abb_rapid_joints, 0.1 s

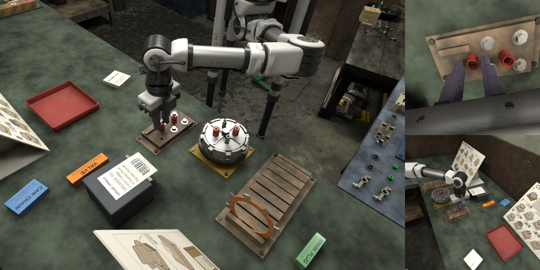R joints -39 103 85 104 76 91 42, 714 -121 53, 0 -1 -100, -95 30 0, 24. Torso joints 543. Base. Camera 1192 152 610, -64 -20 -74, -36 93 7
MoveAbsJ [-39.1,103.2,85.1,103.8,75.8,91.2,41.9], vmax, fine, tool0;
g_MoveTo 24.4;
Set_torso [543.2];
Set_base [0.0,0.0,0.0];

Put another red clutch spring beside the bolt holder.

MoveAbsJ [-39.1,103.6,84.6,103.6,75.2,91.7,42.0], vmax, fine, tool0;
g_MoveTo 31.4;
Set_base [-0.2,0.1,0.0];
